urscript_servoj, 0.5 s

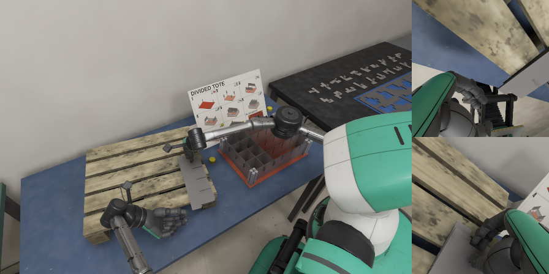R joints 108 0 -92 60 -118 93 -88, 639 36 123, -6 3 -100, 83 -56 -7, 13, tips 15 33 124, 24 61 125, 7 61 125, -10 40 66, -21 39 60. L joints 105 55 -97 69 138 -108 69, 478 246 152, -65 -76 -6, -2 -6 100, 27, tips 14 -26 124, 24 -68 125, 6 -68 125, -10 -40 66, -21 -39 59. Torso joints 164. Base. Camera 216 446 858, 44 -54 -72, -78 -63 -1
servoj([1.8859, 0.0047, -1.6021, 1.0495, -2.0564, 1.6280, -1.5273]) # right
rq_move(220) # right
set_thumb([0.015, 0.033, 0.124]) # right
set_index([0.024, 0.061, 0.125]) # right
set_middle([0.007, 0.061, 0.125]) # right
set_ring([-0.010, 0.040, 0.066]) # right
set_little([-0.021, 0.039, 0.060]) # right
servoj([1.8325, 0.9634, -1.6967, 1.2014, 2.4038, -1.8778, 1.2023]) # left
rq_move(183) # left
set_thumb([0.014, -0.026, 0.124]) # left
set_index([0.024, -0.068, 0.125]) # left
set_middle([0.006, -0.068, 0.125]) # left
set_ring([-0.010, -0.040, 0.066]) # left
set_little([-0.021, -0.039, 0.059]) # left
set_torso([0.164])
set_base([0.000, 0.000, 0.0000])

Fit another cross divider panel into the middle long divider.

servoj([1.8901, 0.0098, -1.5965, 1.2159, -2.0455, 1.6903, -1.4096]) # right
rq_move(214) # right
set_thumb([0.015, 0.031, 0.125]) # right
servoj([1.7513, 0.8991, -1.7395, 1.1573, 2.4440, -1.8013, 1.1220]) # left
set_thumb([0.015, -0.025, 0.124]) # left
set_torso([0.163])
